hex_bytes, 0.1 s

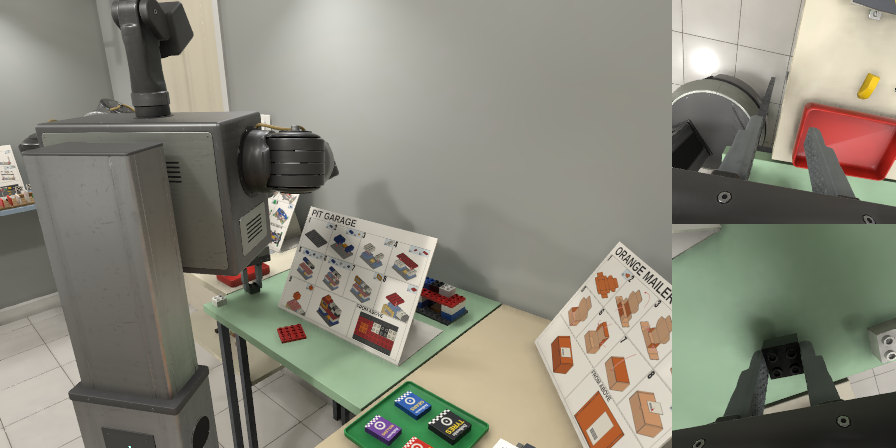R -271 619 1250, 0 100 0, -83 0 -56, 31. L -435 545 1344, 0 100 0, 74 0 68, 41. Base. Camera 652, -1 33 94, 100 4 0

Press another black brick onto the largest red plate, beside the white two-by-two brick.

7A16CD7B8800800800FFF800800800800800800A0F800800800
